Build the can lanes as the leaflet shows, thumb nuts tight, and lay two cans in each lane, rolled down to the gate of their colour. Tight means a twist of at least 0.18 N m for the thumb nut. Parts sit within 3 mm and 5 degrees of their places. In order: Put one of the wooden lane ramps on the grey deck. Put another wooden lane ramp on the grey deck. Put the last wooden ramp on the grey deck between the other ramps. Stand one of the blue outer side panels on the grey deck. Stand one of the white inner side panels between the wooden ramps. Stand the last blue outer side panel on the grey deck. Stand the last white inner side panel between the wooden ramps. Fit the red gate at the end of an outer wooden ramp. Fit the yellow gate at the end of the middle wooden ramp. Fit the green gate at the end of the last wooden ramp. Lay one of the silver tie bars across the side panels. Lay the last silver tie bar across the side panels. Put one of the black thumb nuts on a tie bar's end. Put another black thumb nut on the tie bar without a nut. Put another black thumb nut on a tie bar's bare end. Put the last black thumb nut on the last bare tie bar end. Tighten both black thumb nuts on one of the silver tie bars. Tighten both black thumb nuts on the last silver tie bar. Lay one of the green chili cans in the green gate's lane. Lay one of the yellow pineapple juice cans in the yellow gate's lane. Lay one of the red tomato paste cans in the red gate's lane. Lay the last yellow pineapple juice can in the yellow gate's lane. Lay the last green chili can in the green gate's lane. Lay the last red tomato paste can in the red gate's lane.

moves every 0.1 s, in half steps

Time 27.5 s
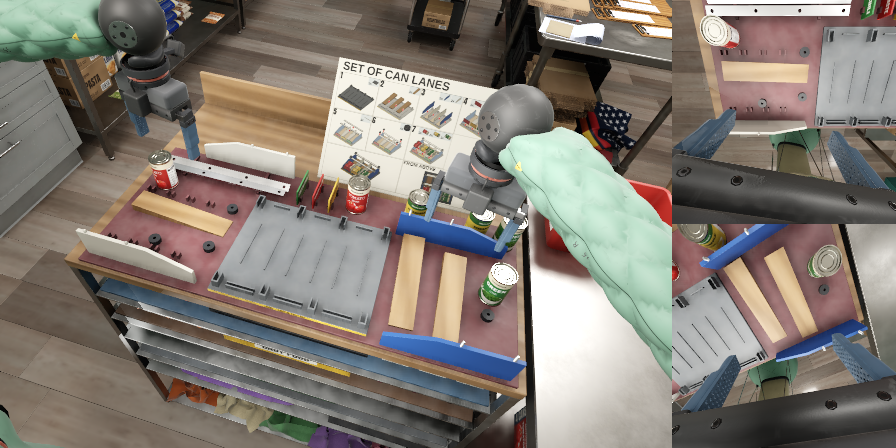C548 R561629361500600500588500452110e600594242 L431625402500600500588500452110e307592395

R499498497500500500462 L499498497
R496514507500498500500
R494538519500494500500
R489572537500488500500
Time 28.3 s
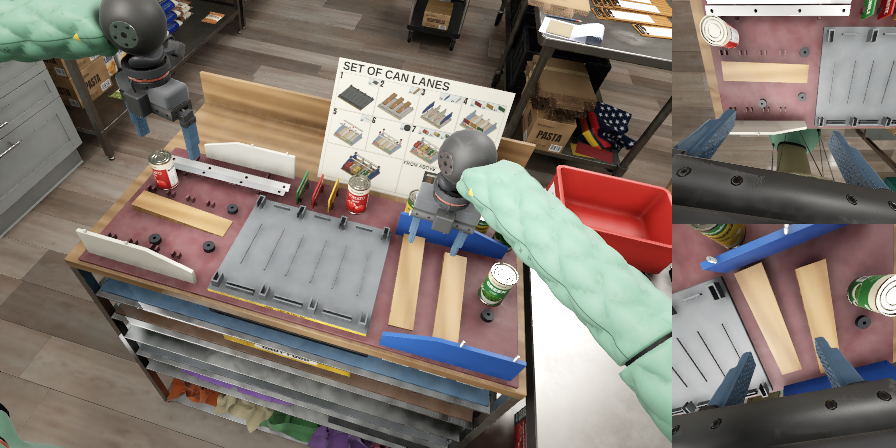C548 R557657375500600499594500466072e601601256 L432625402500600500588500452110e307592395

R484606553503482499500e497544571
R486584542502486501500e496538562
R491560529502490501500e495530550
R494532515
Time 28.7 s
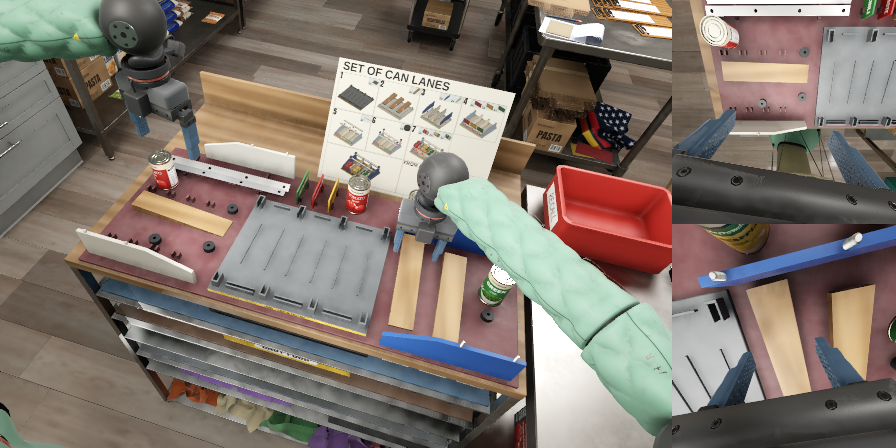C548 R554677385500600500597500476072e600608267 L431625402500600500588500452110e307592395

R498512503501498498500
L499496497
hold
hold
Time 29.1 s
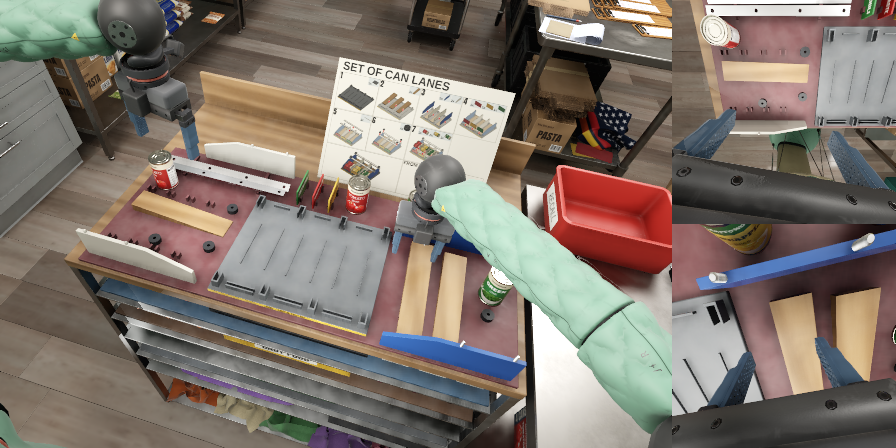C548 R554678385500600500597500477072e600609268 L431625402500600500588500452110e307592395

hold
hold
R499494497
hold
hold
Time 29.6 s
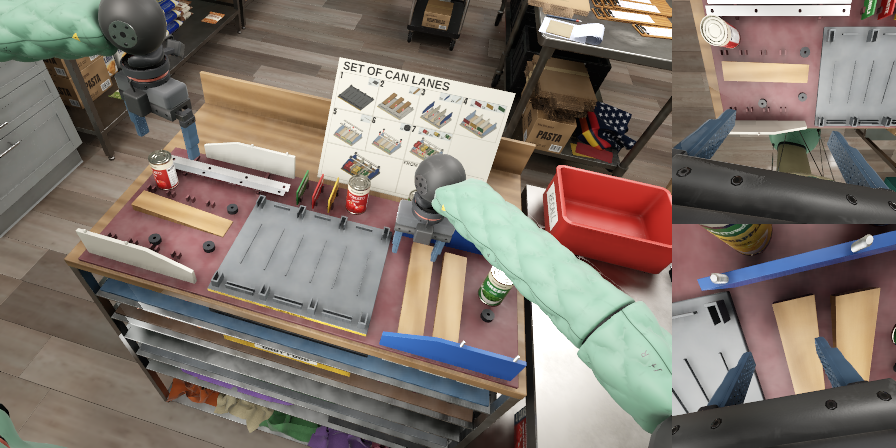C548 R554677386500600500597500477072e600609268 L431625402500600500588500452110e307592395

hold
R511498483500500500486
R521498470500502500500
R523496467
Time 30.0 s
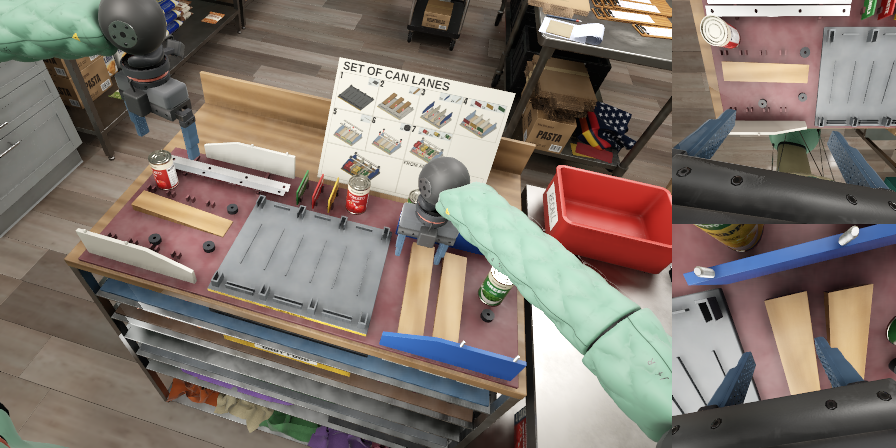C548 R556677383500600500597500476072e601609265 L431625402500600500588500452110e307592395

R517496473502502501500
R509498484
hold
hold
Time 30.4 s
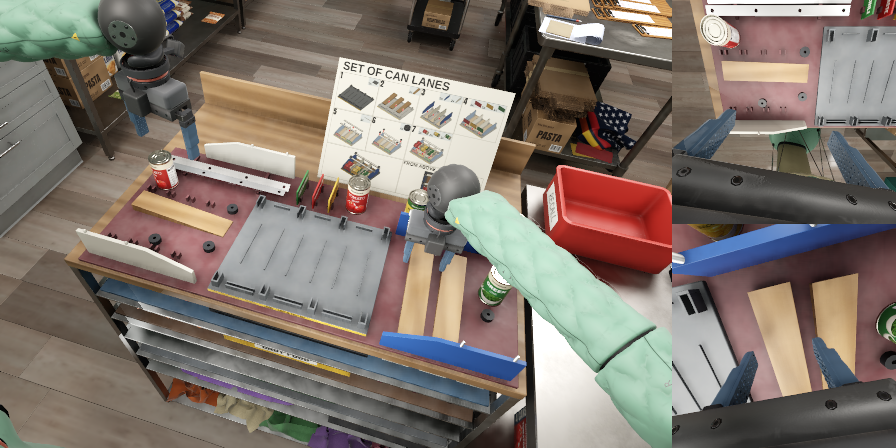C548 R558677380500600501597500475058e602610261 L431625402500600500588500452110e307592395

hold
hold
hold
R495514476
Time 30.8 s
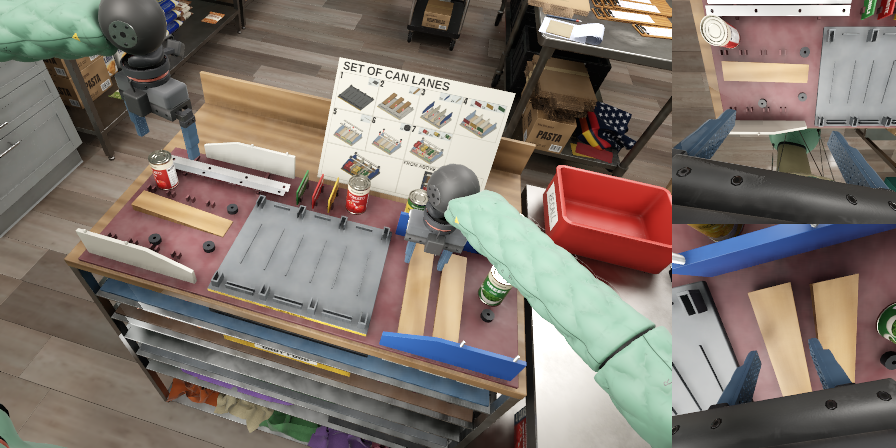C548 R558677379500600501597500475058e602610261 L431625402500600500588500452110e307592395

R490532460e506512485
R492542466
R495536484
R497526494
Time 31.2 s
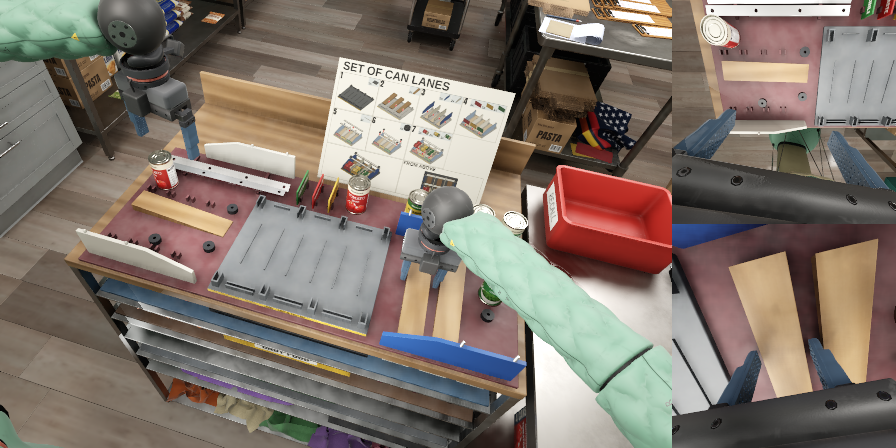C548 R557686374500600501597500475058e604613257 L431625402500600500588500452110e307592395

R498508499
hold
R499496497500500500460
R499496497500500500460
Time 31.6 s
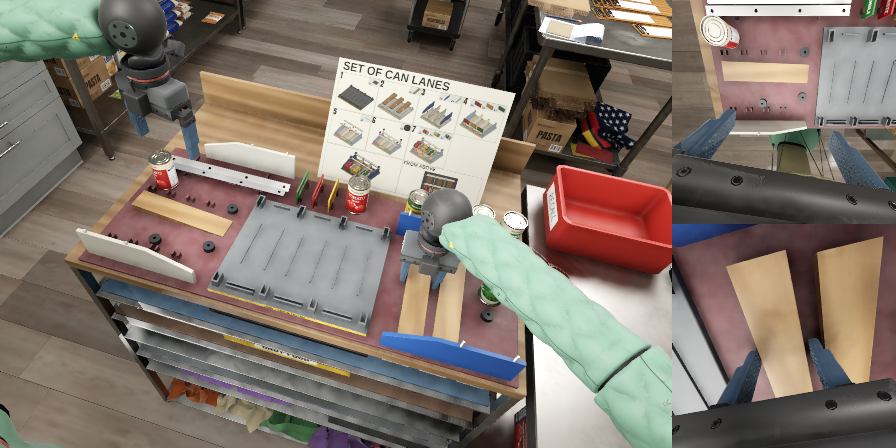C548 R557687374500600500597500475058e604614257 L431625402500600500588500452110e307592395

R499498497500500500460
R498498499500500500460
R498498499500500500490
R499498497500500500490
R499498497500500500490
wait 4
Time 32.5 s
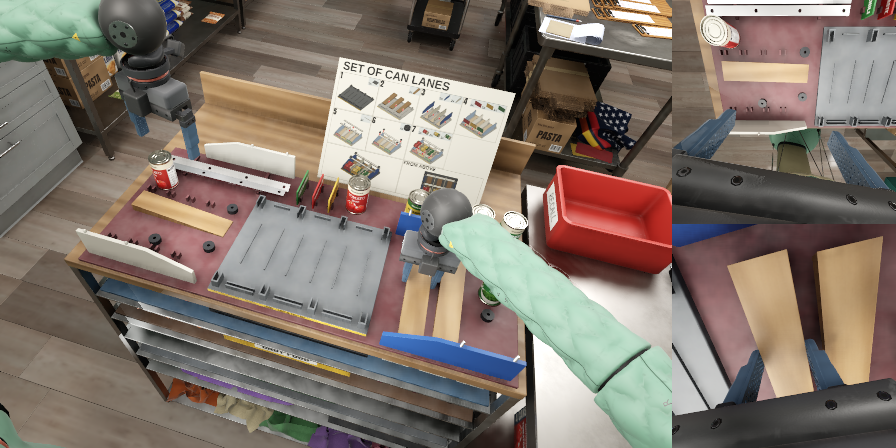C548 R557686374500600500597500475049e604614257 L431625402500600500588500452110e307592395

R498472499
R493444501
R470426509501500503500
R440424517503500504500e484470537
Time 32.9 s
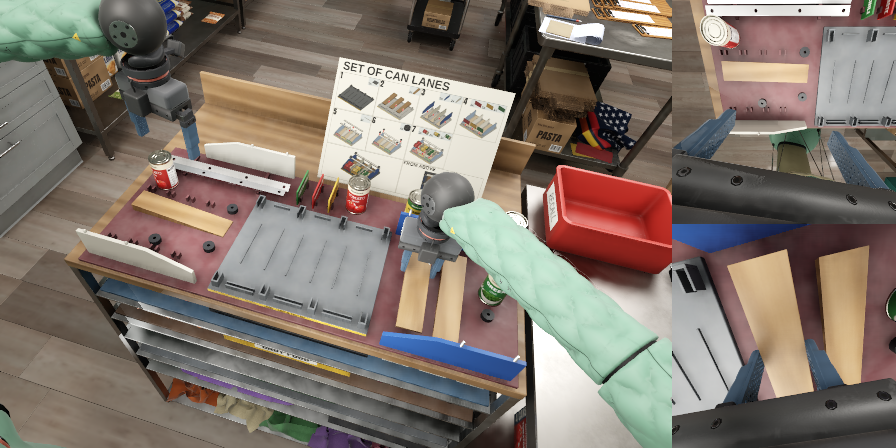C548 R553676375499600501597501475049e603611258 L431625402500600500588500452110e307592395

R410432530506502506500e477464554
R394446535507502508500e474470563
R389454535509502509500e473476565
R403462531508502507500e476482560
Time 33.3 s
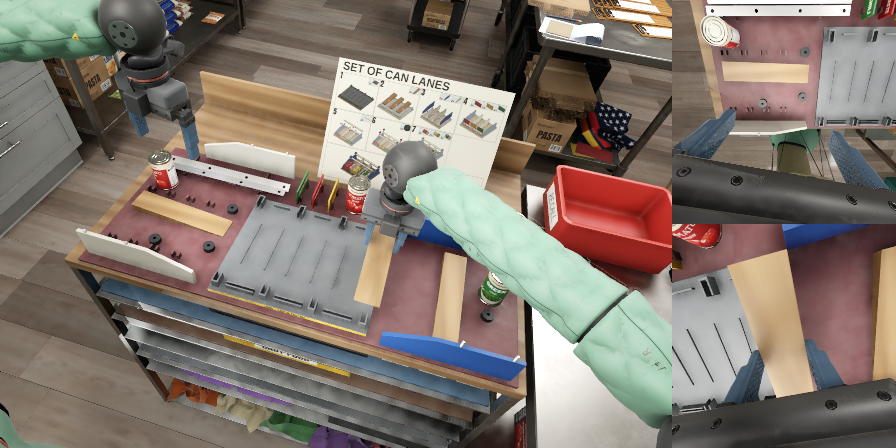C548 R531665382494600506596507474049e598603268 L431625402500600500588500452110e307592395

R426470523506502506500e479488550
R451478514504502505500
R476488505
hold
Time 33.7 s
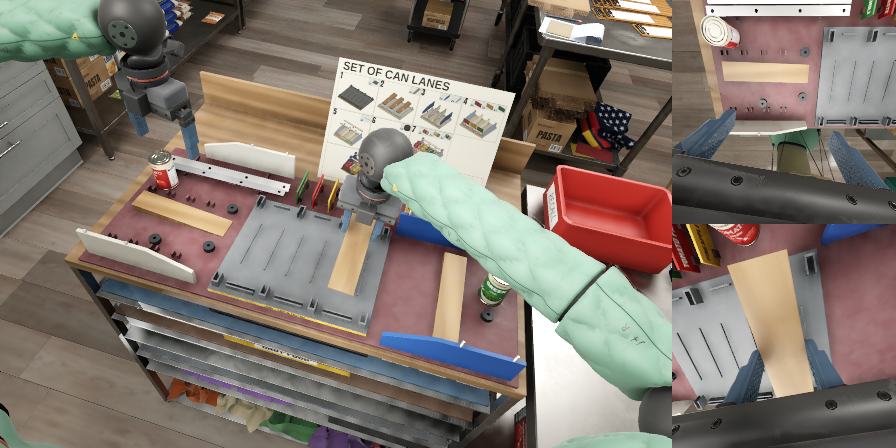C548 R522662385492599508596510473049e595600274 L431625402500600500588500452110e307592395

hold
hold
R499528497
R499562497
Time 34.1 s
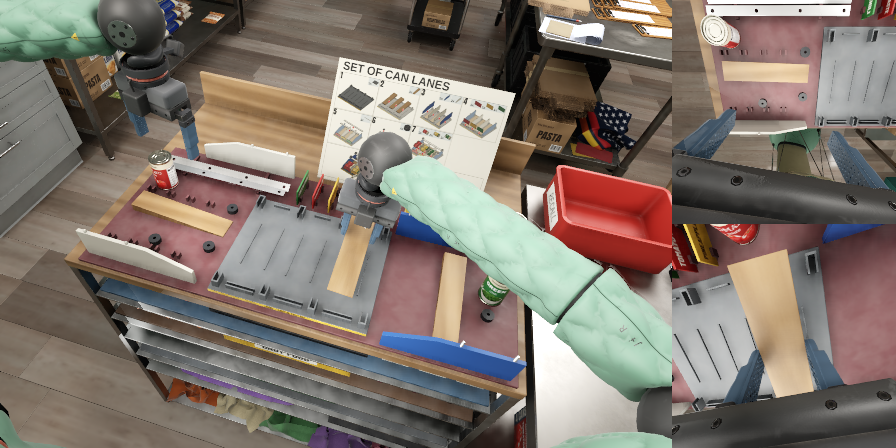C548 R522666385492599508596510473049e595601274 L431625402500600500588500452110e307592395

R501580498e506536517
R501570498e505532516
R500550496e504526514
R498528495
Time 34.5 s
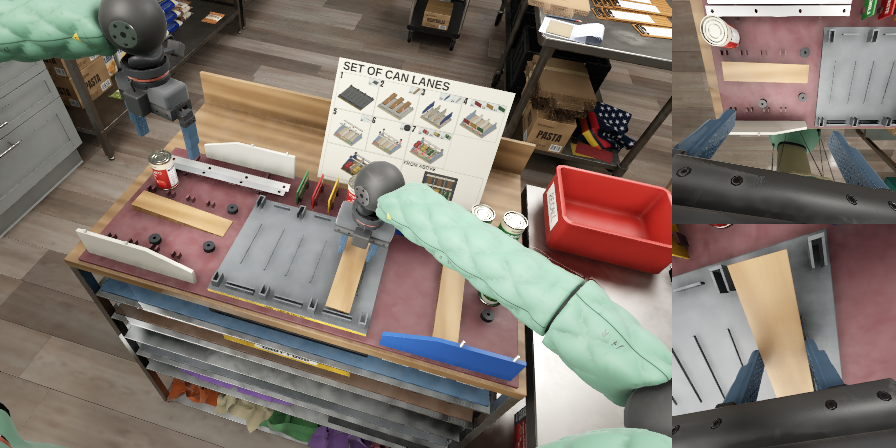C548 R522679385492599508596510473049e596607276 L431625402500600500588500452110e307592395

R499512493
R499506490
R499506493496500503500
R500510496491498504500
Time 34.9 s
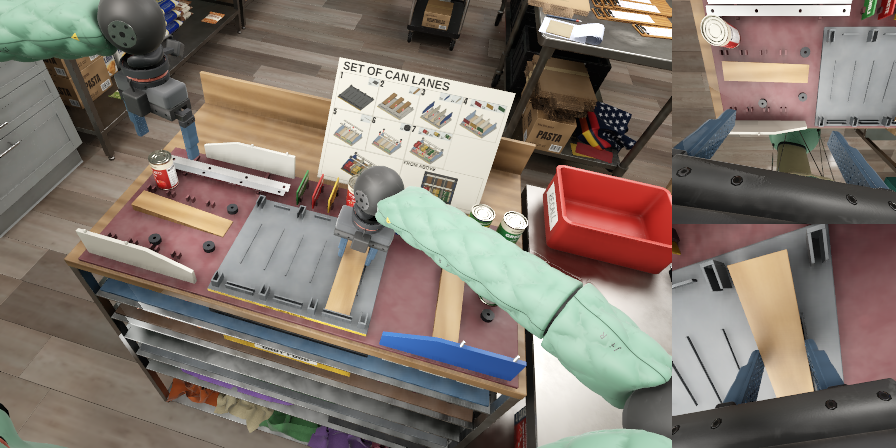C548 R522682384491599506596511473049e597609276 L431625402500600500588500452110e307592395

R503508495
R506502494496500500500
R503500495497500494500
R500502496497500489500
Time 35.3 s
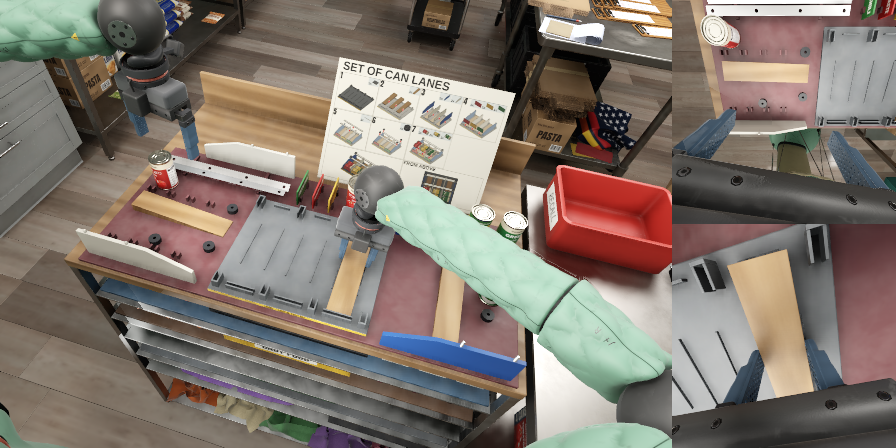C548 R522683384493600503596508473049e596609278 L431625402500600500588500452110e307592395

R500504496496500486500
R500504496496500486500
hold
hold
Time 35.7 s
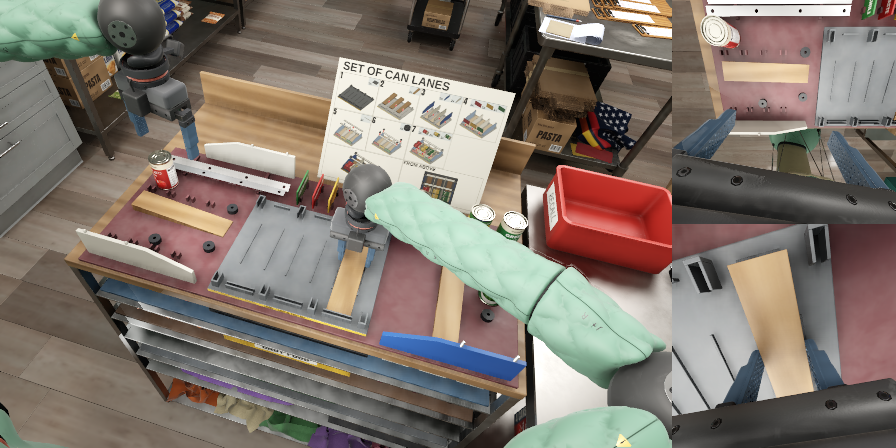C548 R522684384500600501596500473049e594606282 L431625402500600500588500452110e307592395

hold
R502498497
hold
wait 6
R501498498500500500511
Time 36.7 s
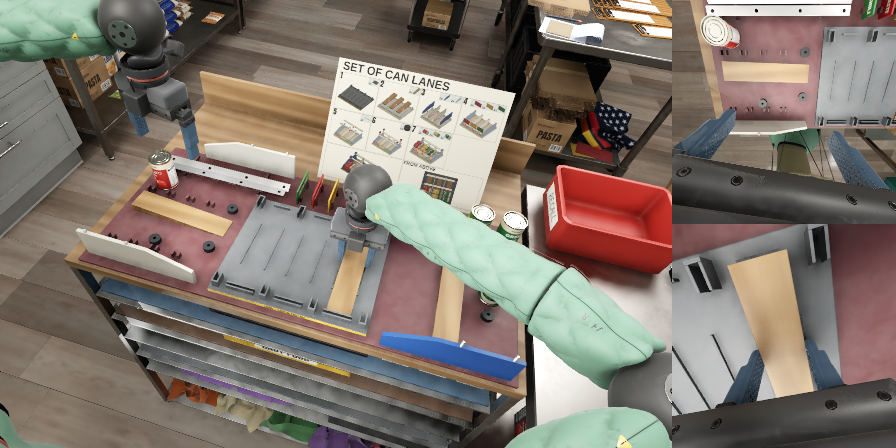C548 R522684384500600501596500473049e594607282 L431625402500600500588500452110e307592395

R500498496
R500500496
hold
hold
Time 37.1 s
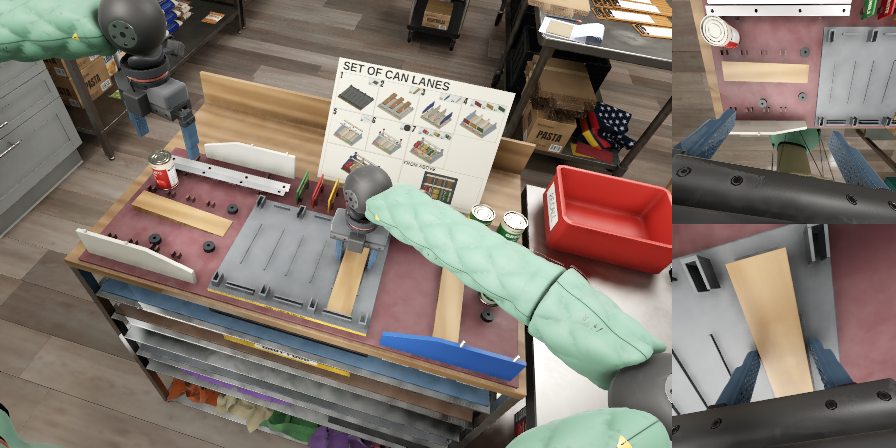C548 R522684384500600501596500473060e594607282 L431625402500600500588500452110e307592395

hold
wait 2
R501470498 L495514502500482500460
R506440494500502500500 L486536508500464500460
R524418481500510500500e501472473 L477558517500442500460e481522501
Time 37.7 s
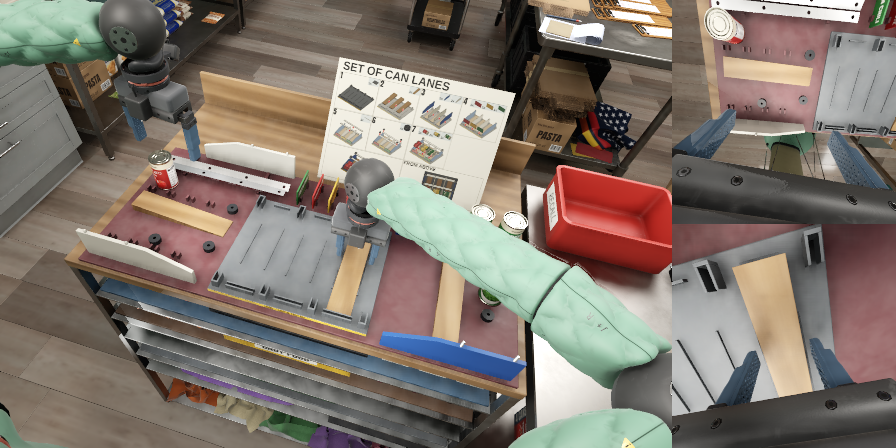C548 R523679384500600501596500472060e594605280 L430629403500600500593500463107e305594395

R547410464500520500500e509470450 L470572520500426500460e476526498
R569414449500530500500e517478429 L470580522502418501473e475532500
R586422440500538500500e521488418 L469584524502416501500e475536500
R592426437500540500500e521492413 L469586526500414500500e476536498
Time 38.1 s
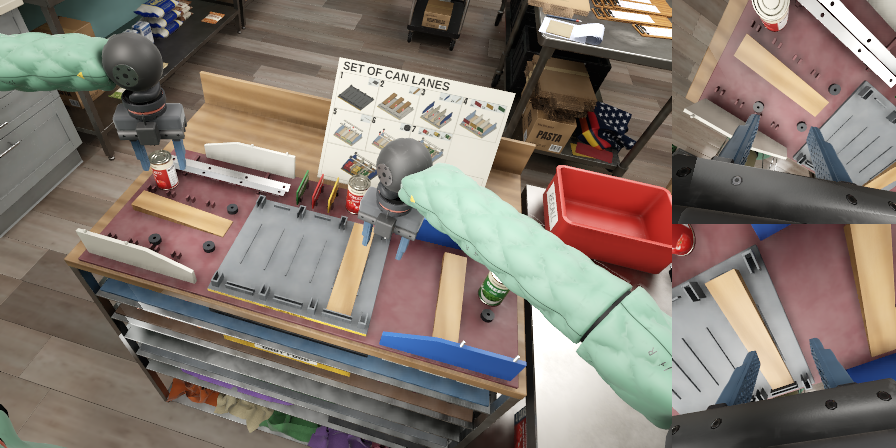C548 R536661375500600501588500453060e598599264 L423646408500600500598500520058e298600393

R592428437498540499500e517494416 L468586528500412500500e476536498
R586434440497538501500e512496424 L467590527500410500500e479536500
R575444448497534501500e509498439 L468586525502414501500e481534501
R554458461500524500500 L470574522502424501500e486528501
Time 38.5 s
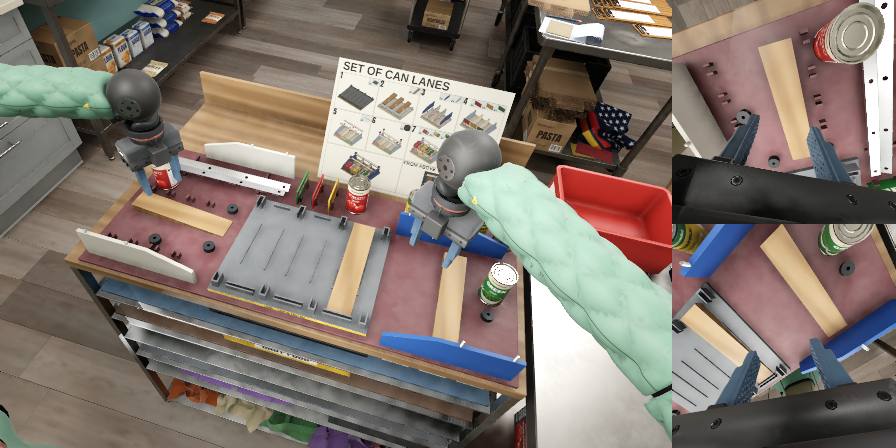C548 R554648363499600500572501431060e601598246 L416665414500600500566501575058e292608392

R535470474500516500500 L473564519500434500500e488526500
R518484485498508499500 L481548514501450498500e495518502
L488532509502466501500
L494512503502482501500
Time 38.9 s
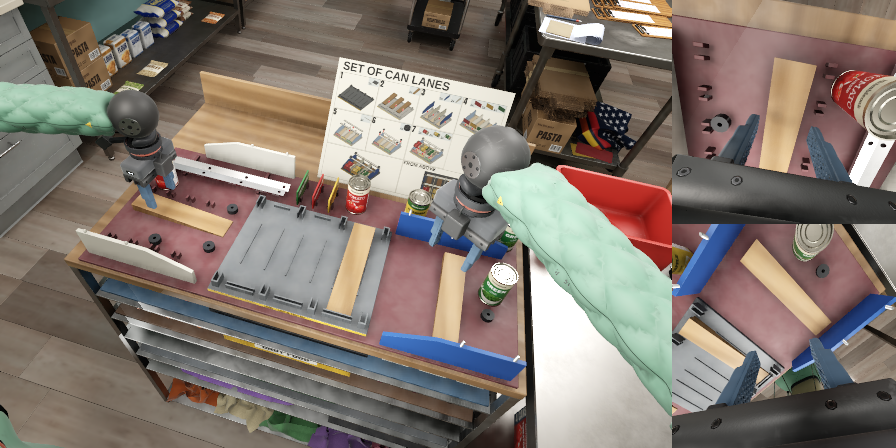C548 R559644360500600500567500426060e602597241 L412676418500600500533500594058e289612391

hold
hold
hold
hold
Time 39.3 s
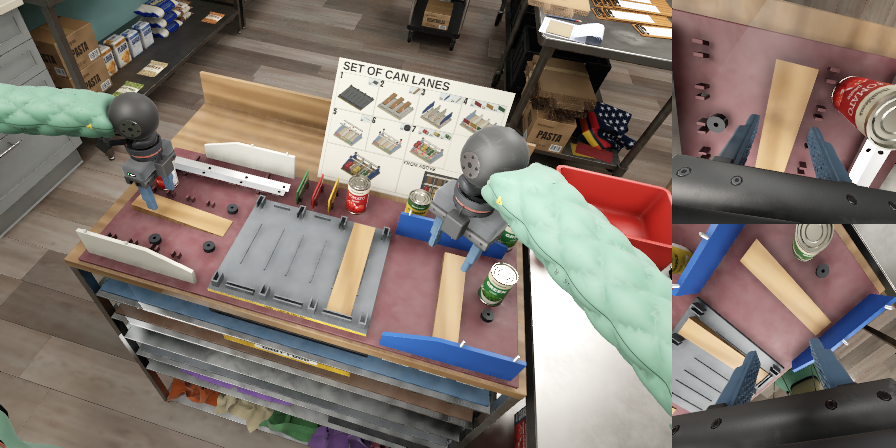C548 R559644360500600500567500426060e602597241 L412677418499600500531500595058e289612391

hold
L500494496
hold
R501496498
hold
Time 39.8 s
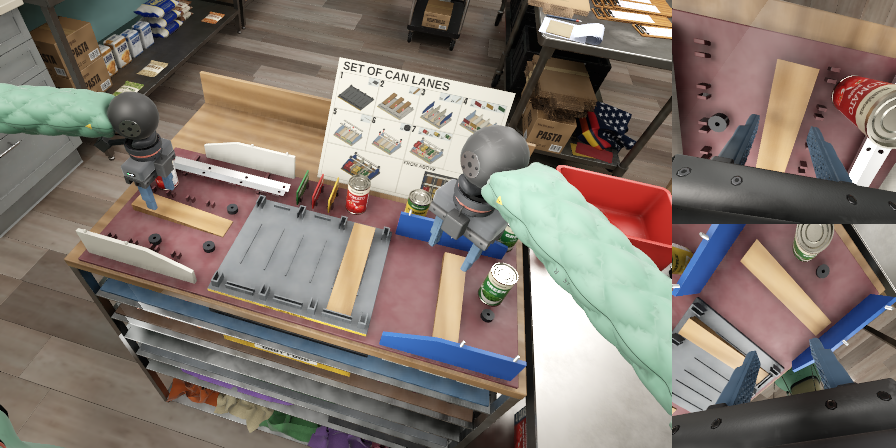C548 R559644360500600500567500426060e602597241 L412677418499600500531500595058e289612391

hold
R499498497 L518512492
L533526486
L530530487500502500500
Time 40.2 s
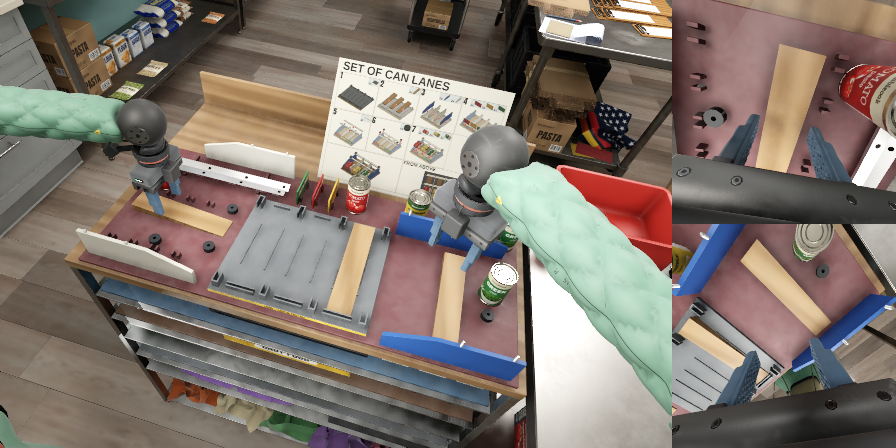C548 R559644360500600500567500426060e602597241 L416681416499600500531500595058e292612393

L518528492
L507524495
L500522496
L499512497
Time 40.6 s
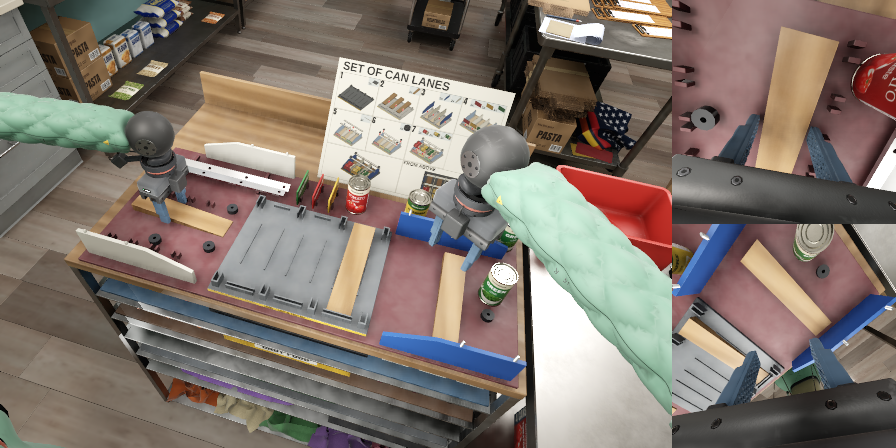C548 R559644360500600500567500426060e602597241 L417686416499600500531500595058e294613395

hold
hold
L499498497501500498460
L499498497500500500460
L499498497500500500460
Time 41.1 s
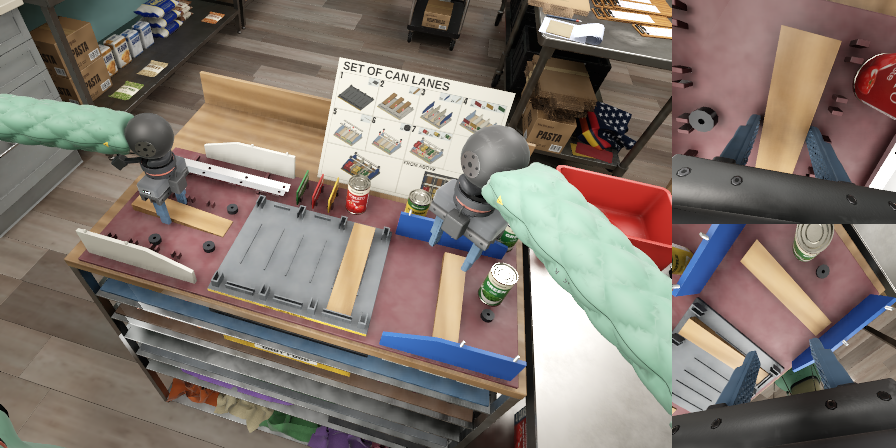C548 R559644360500600500567500426060e602597241 L418686416500600500531500595050e294613395

L499496497500500500460
L498496499500500500490
L498496499500500500490
L499498497500500500490
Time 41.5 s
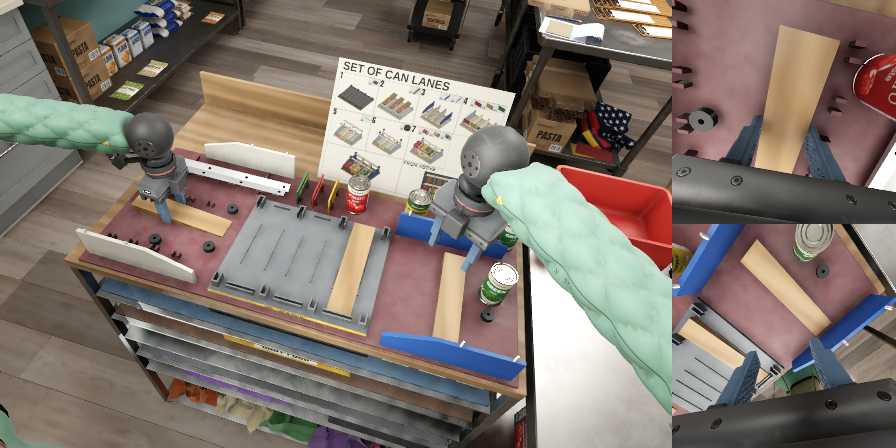C548 R559644360500600500567500426060e602597241 L417686416500600500531500595049e294613395

hold
L501496498
hold
hold
hold
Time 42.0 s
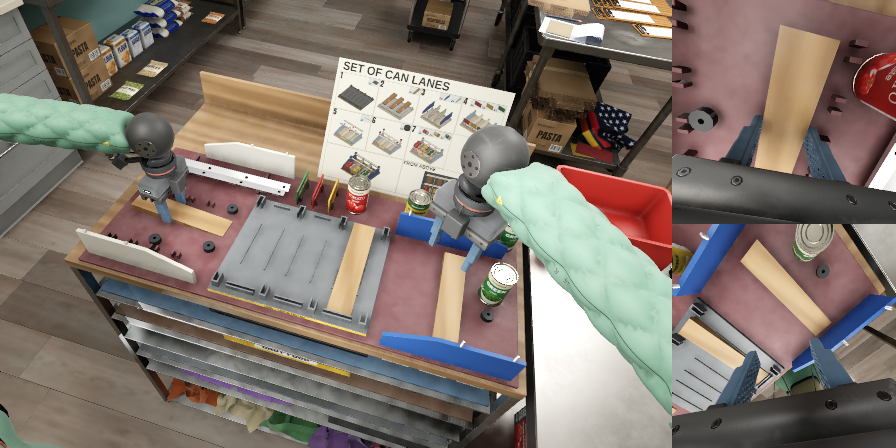C548 R559644360500600500567500426060e602597241 L418686416500600500531500595049e294613395

L499466497e509484500
L502434497500502500500e511472497
L519402490500516500500e526458503
L542388482499532502500e550446514
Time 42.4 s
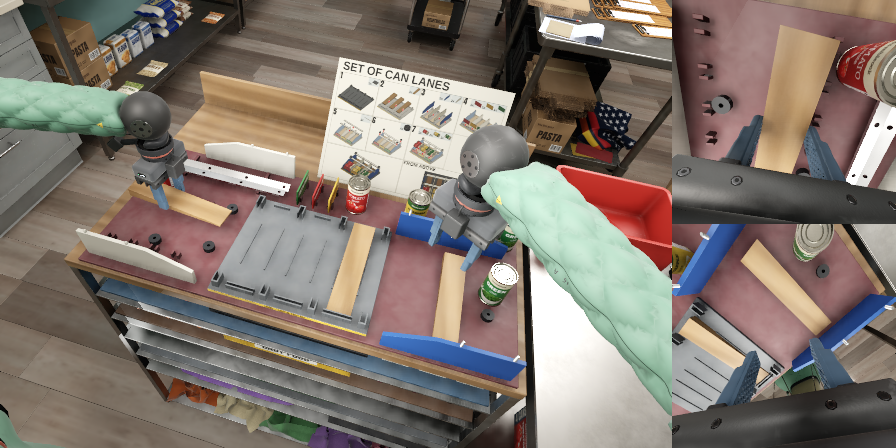C548 R559644360500600500567500426060e602597241 L420672415500600500539500592049e295608394

L572404474497554505500e582440530
L597432465496576507500e612444542
L611470461498588508500e630456547
L619488459499594506500e639466547
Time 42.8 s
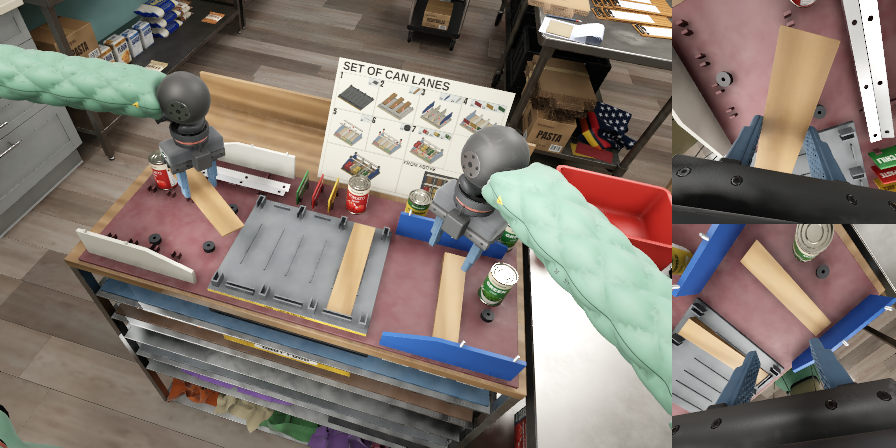C548 R560644360500600500567500426060e602597241 L441660409494600499582505558049e315596401

L617498458499594506500e640478544
L617500458502596505500e642484537
L605502462503586504500e628494530
L590502470503574504500e609500522
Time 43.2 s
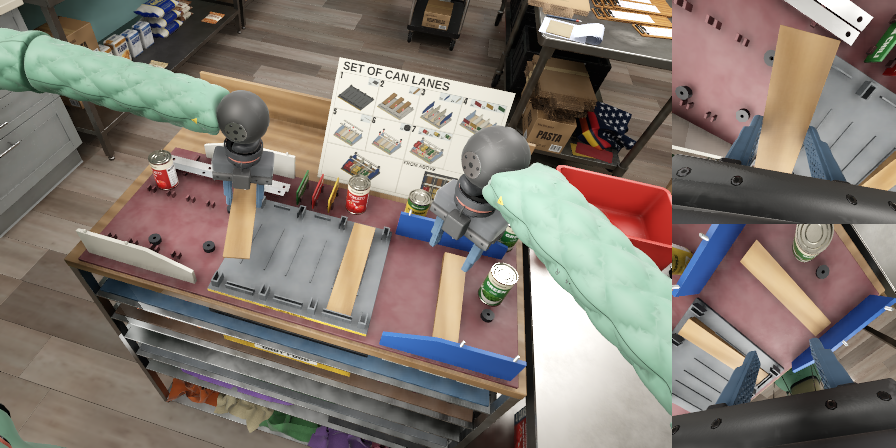C548 R560644360500600500567500426060e602597241 L465661401491599505599509496049e341592408

L564500479501554503500e581502515
L540500486502534501500
L517496494501518498500
L504496497
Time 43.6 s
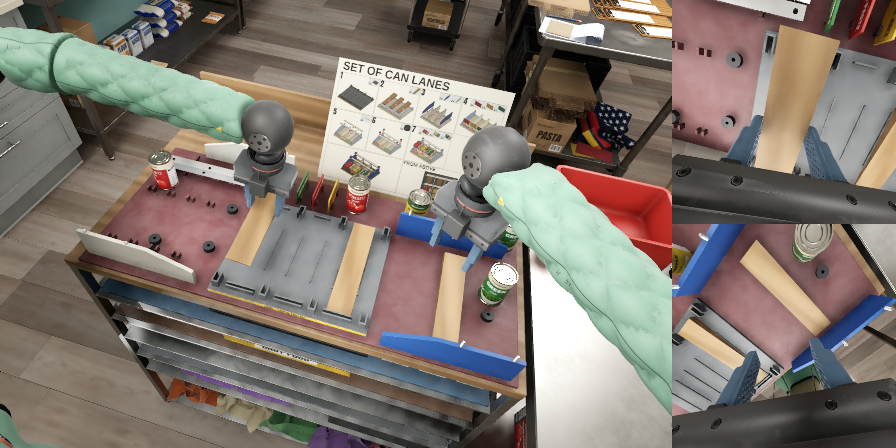C548 R560644360500600500567500426060e602597241 L473661399492599507596510473049e353591410

L496496500500500500500
hold
L498504499
L498530499
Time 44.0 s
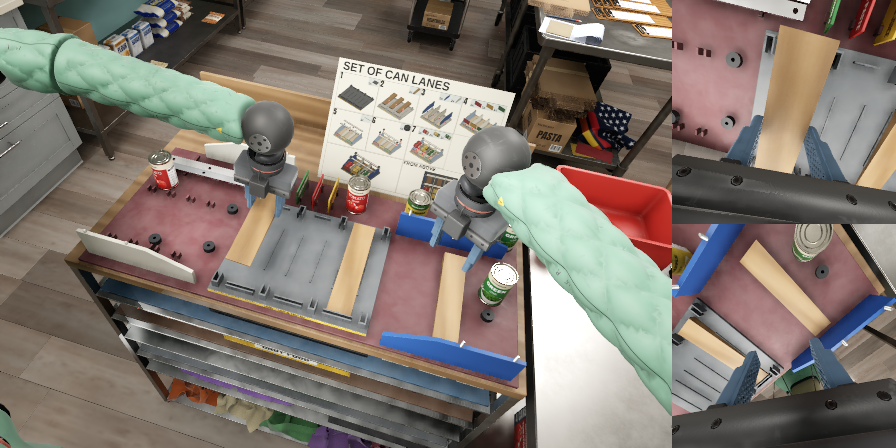C548 R560644360500600500567500426060e602597241 L473662399491599508596511473049e353592410

L497560501
L496576500e518538517
L496574500e519534515
L497552498
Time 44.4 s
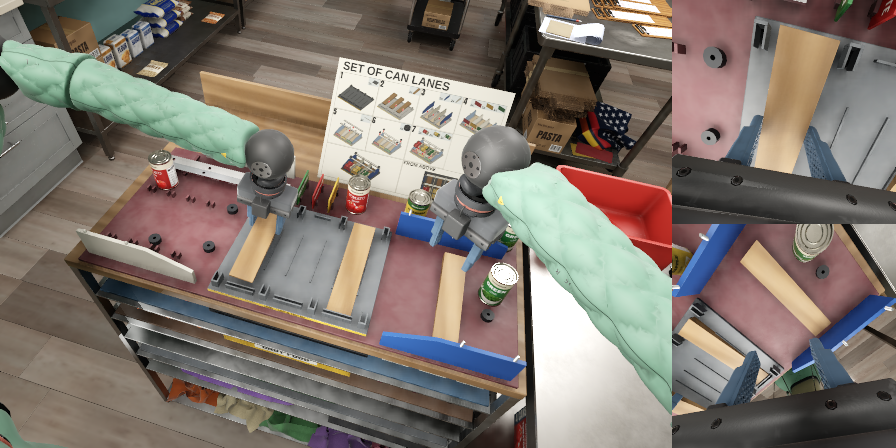C548 R560644360500600500567500426060e602597241 L473678399491599507596511473049e355597413

L497530496
L497510494
L495506493
L496506495495500502500
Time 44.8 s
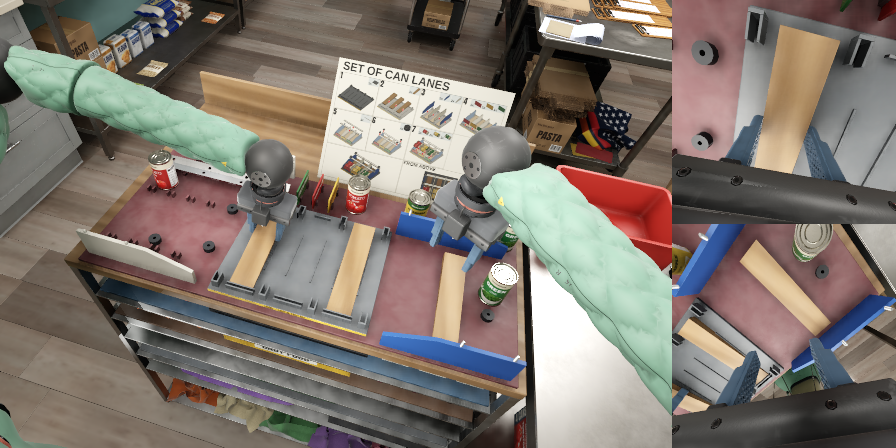C548 R560644360500600500567500426060e602597241 L473681398491599507596511473049e355600414

L497510496489500503500
L502508497
L504502497
L501500498498500495500
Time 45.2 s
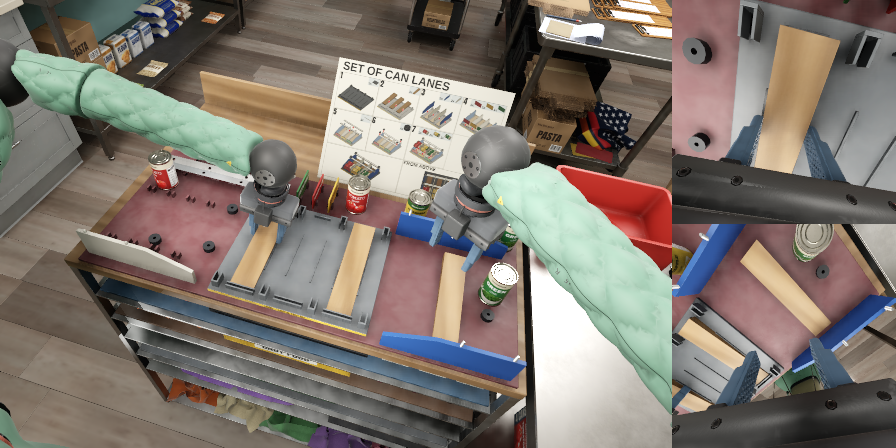C548 R560644360500600500567500426060e602597241 L473683398490599503596511473049e357602415

L499502497495498488500
L498504499494498485500
L498504499496500486500
L499502497499500490500
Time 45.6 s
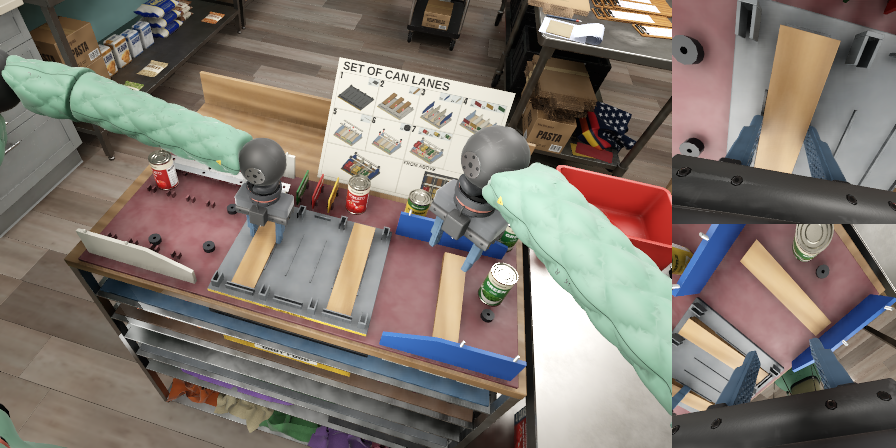C548 R559644360500600500567500426060e602597241 L473684398499600500596501473049e351605415

L499500497
hold
L499500497500500500500
L499500497500500500511
hold
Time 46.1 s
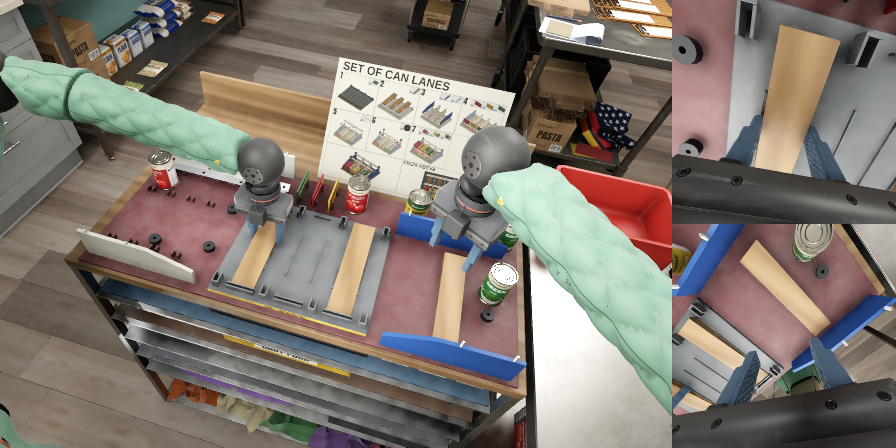C548 R560644360500600500567500426060e602597241 L473684398500600500596500473049e350606415

L498498499
hold
hold
hold
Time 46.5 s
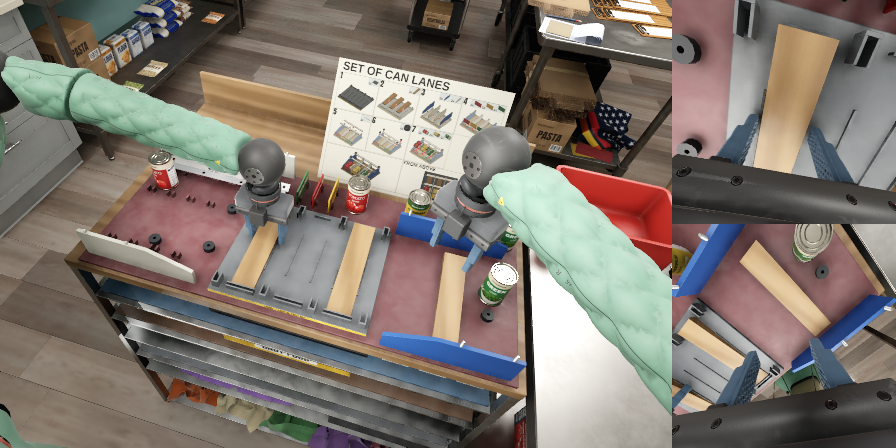C548 R560644360500600500567500426060e602597241 L473684398499600500596500473060e350606415

hold
hold
L496498500
hold
hold
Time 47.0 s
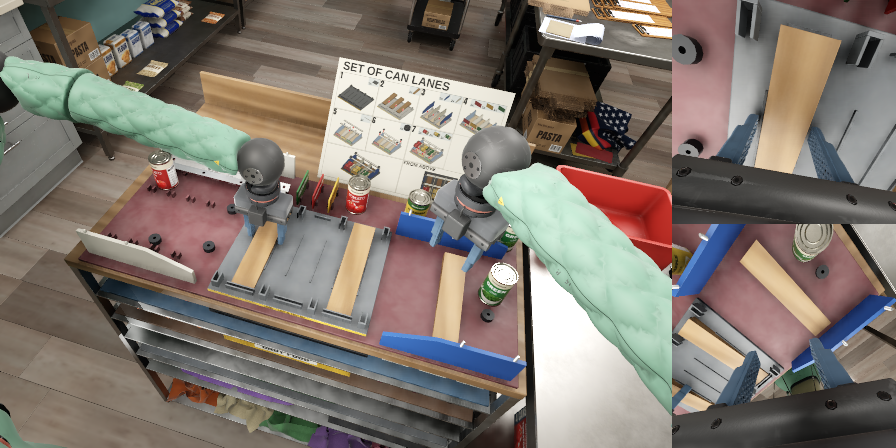C548 R560644360500600500567500426060e602597241 L473684398499600500596500473060e350606415

hold
R509512505506488494512 L498472499e504490497
R523530513513474489500 L496446503e499480493
R538550521520460484500 L483426518e483478490
